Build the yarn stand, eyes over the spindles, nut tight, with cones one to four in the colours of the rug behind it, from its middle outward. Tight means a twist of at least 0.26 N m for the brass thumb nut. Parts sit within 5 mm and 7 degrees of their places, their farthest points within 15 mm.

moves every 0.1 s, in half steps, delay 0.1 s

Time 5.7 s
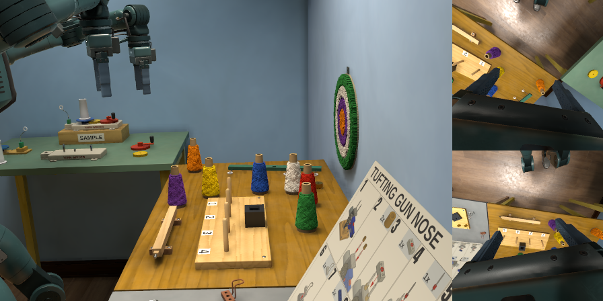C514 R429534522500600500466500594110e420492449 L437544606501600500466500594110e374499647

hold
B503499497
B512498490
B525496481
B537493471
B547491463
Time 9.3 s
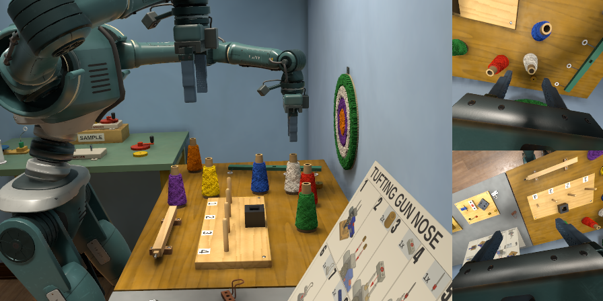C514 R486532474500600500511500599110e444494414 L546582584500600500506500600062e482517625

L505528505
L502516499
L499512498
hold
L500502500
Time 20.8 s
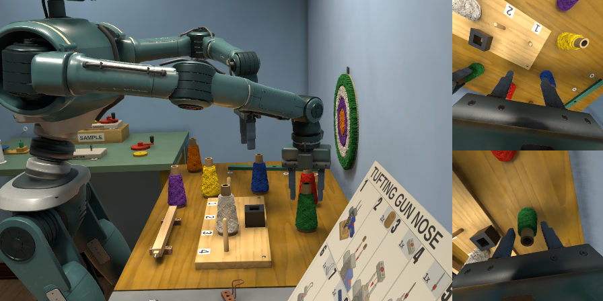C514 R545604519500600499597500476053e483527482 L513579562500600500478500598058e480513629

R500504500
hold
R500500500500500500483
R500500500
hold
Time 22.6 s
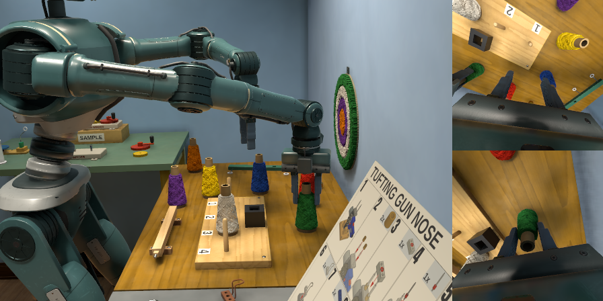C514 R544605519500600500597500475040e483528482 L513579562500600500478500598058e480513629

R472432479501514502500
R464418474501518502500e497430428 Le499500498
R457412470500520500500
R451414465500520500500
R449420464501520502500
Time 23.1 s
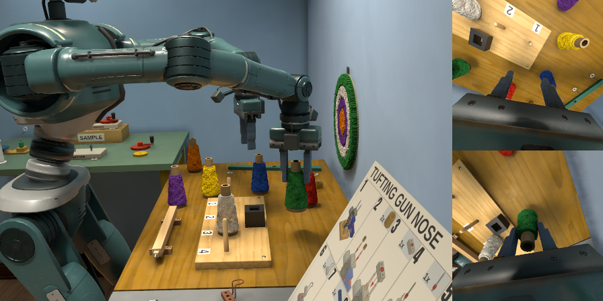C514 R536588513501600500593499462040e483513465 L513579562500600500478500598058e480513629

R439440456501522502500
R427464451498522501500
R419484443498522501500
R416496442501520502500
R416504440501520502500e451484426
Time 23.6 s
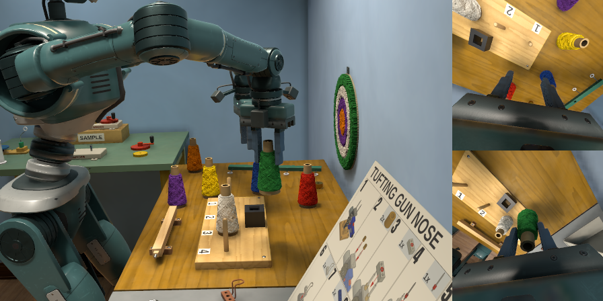C514 R517574500501600500582499443040e472500440 L513579562500600500478500598058e480513629

R418508441500520500500
R426508447498518501500
R439510456499514502500
R461510471501508502500
R479510485500504500500
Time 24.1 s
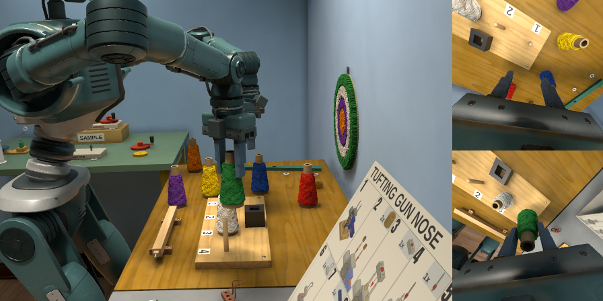C514 R497577487500600500573500431040e460499425 L513579562500600500478500598058e480513629

R493510496
R498508499
R500506500
hold
R500502500
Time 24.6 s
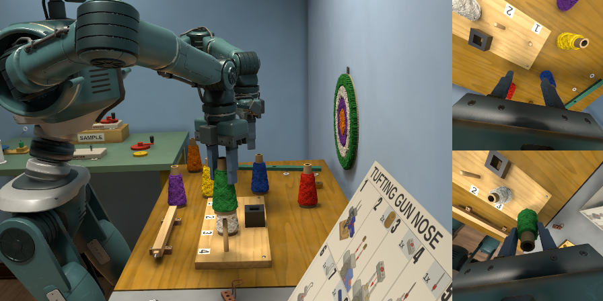C514 R496579486500600500572500431040e460500425 L513579562500600500478500598058e480513629

hold
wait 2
R499508502
R497518503
R497524503
R499524502
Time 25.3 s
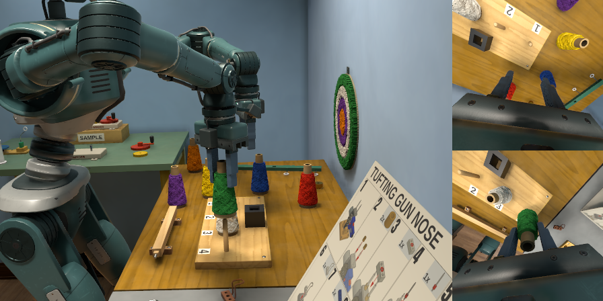C514 R495581486500600500572500431040e460501425 L513579562500600500478500598058e480513629

R501524502
R500530500
R500542500500502500500
R500556500e513520509
R500560500e513522509
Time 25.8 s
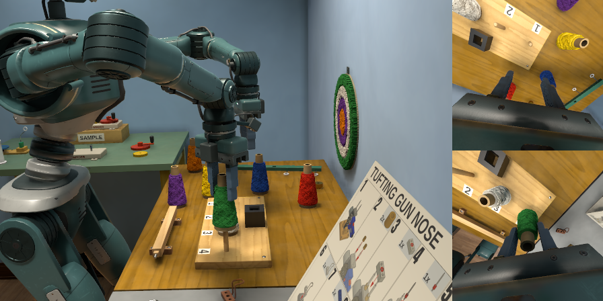C514 R495590486500600500572500430040e463506427 L513579562500600500478500598058e480513629

R500556500e513524511
R500542500
R500526500
R500512500
hold
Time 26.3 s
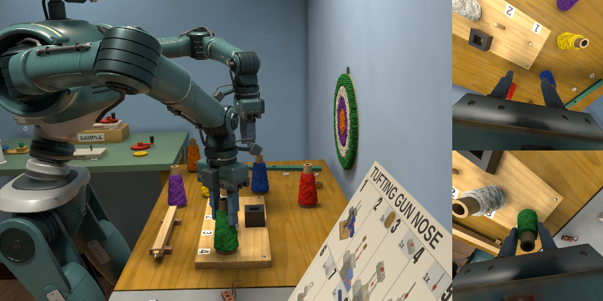C514 R495601486500600500572500430040e465510428 L513579562500600500478500598058e480513629

hold
R500504500500500500518 L501500512500498500500
R500502500 L501500527500496500500
R500488500 L501500551500492500500
R501466502 L503500572498488501500
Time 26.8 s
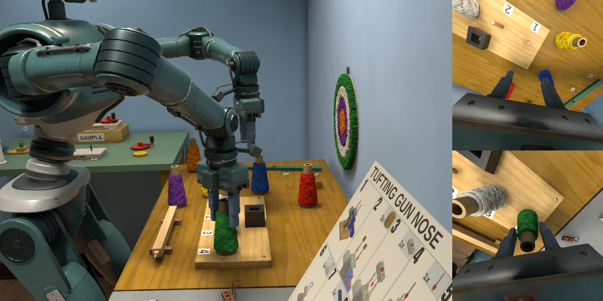C514 R495602486500600500572500430055e465510428 L513579566500600500476500597058e478513634

R501436502 L503500588498484501500
R497416503500498500504 L503500596500484500500
R490410523504488499500 L504500600502484501500
R477422547510478499500e495464505 L503500598501484502500
R466452575512472499500 L504500592500484500500
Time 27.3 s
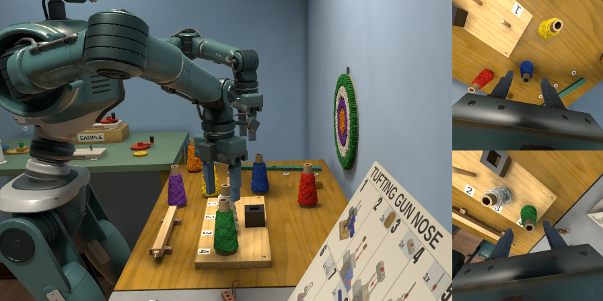C514 R494585488501600501574500433062e462503426 L514579588500600500464500593058e467514647

R459478596510472499500 L503500582500486500500
R454496606510474499500 L503500559500490500500
R454502607512476499500 L502500537500494500500e483496513
R454504606512478497500 L500500516e491494506
R456502605512478497500
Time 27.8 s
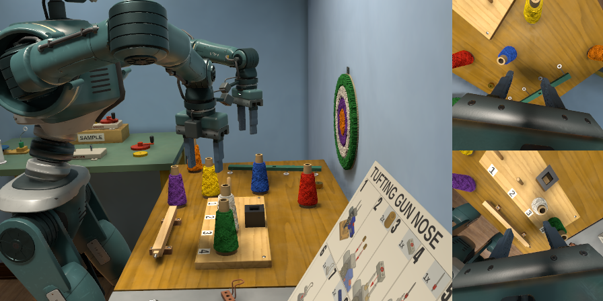C514 R483579515501599512589505455062e472500441 L514579607500600499454500589058e457514656

R454500606510476497500e541500582
R456500605511476495500e535500586
R456504605511476495500 L500500500
R456508605511476495500
R457516604511476495500
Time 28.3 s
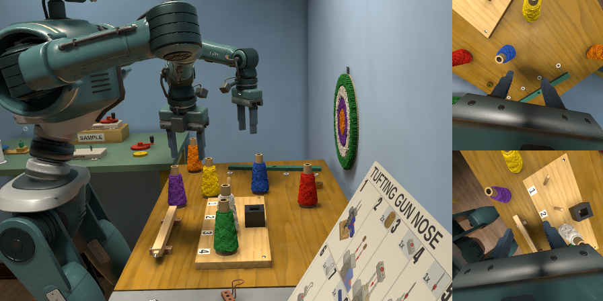C514 R472579541501598520596504473062e480501459 L514579607500600500454500589058e457513656

R458524600511478495500
R462530591511480495500
R467530579511482493500
R479526553507486496500e499516552
R487518528503492497500e498508532
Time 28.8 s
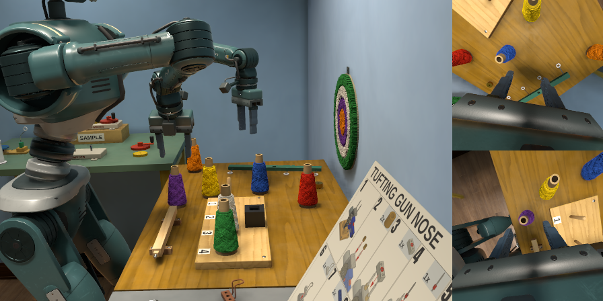C514 R461586567501595530600501495062e484509485 L514579607500600500454500589058e457514656

R497514511
R499512502
hold
hold
hold
